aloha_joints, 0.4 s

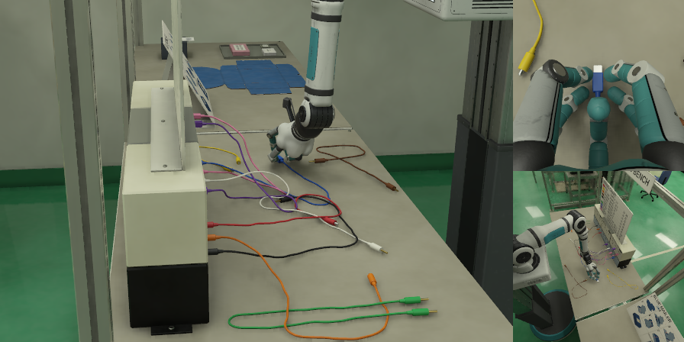R joints -25 85 91 -77 50 -42, 502 1 26, 21 -73 -66, -72 34 -61, 28, tips 0 -25 147, 24 -8 146, 12 17 146, 13 -17 93, -20 -6 147. Torso joints 970. Base. Camera 815 1959 716, -12 -93 -35, -99 12 0
[-0.439, 1.477, 1.582, -1.347, 0.871, -0.740, 0.18, 0.000, -0.025, 0.147, 0.024, -0.008, 0.146, 0.012, 0.017, 0.146, 0.013, -0.017, 0.093, -0.020, -0.006, 0.147, 0.970, 0.000, 0.000, 0.000]

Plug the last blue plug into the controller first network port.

[-0.434, 1.516, 1.542, -1.355, 0.870, -0.738, 0.18, 0.000, -0.025, 0.147, 0.024, -0.008, 0.146, 0.012, 0.017, 0.146, 0.013, -0.017, 0.094, -0.020, -0.006, 0.147, 0.970, 0.000, 0.000, 0.000]
